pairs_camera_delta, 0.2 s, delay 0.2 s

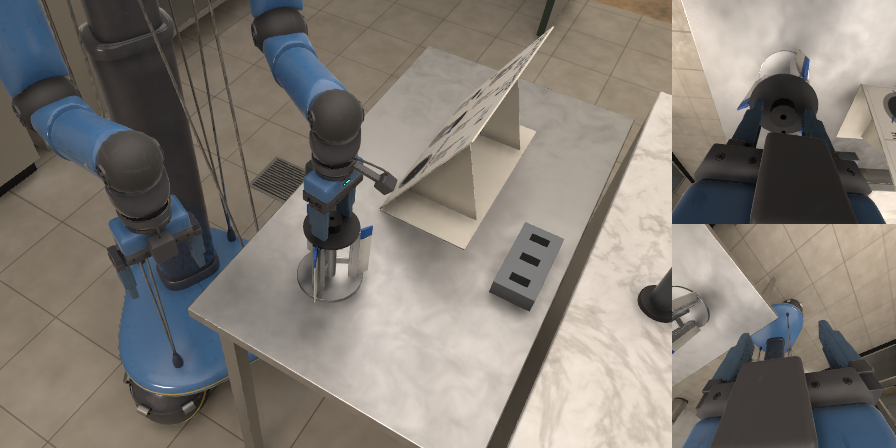R -252 70 891, -3 65 76, -82 42 -39, 94. L -6 -7 1020, -3 65 76, 62 -59 53, 56. Base. Camera 934, 3 -65 -76

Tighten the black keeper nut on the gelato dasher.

R: position x=+0 y=+0 z=+0 | L: position x=+1 y=-21 z=-23 rotation rx=-0.5 ry=-0.5 rz=-0.9 | base forward=+0 left=+0 turn_left=+0.0
